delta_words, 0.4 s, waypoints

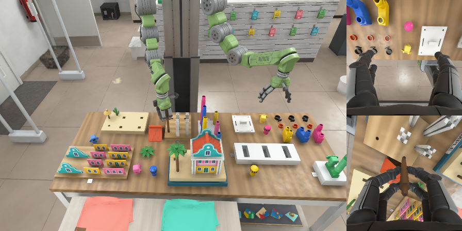R -84 834 890, 1 100 0, 45 0 -89, 8, tips 19 -12 146, 18 12 146, -18 5 143, -18 -6 143. L 531 785 964, 0 100 0, -100 0 7, 126, tips 18 74 147, 18 -74 147, -18 -74 147, -18 74 147. Base. Camera 986, -3 68 73, 100 4 0

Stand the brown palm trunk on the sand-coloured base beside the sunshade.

R left 78 up 60 away 18 tipaway 0 close 8t500514494i500479490m500486493r500514493 L right 0 B500500500
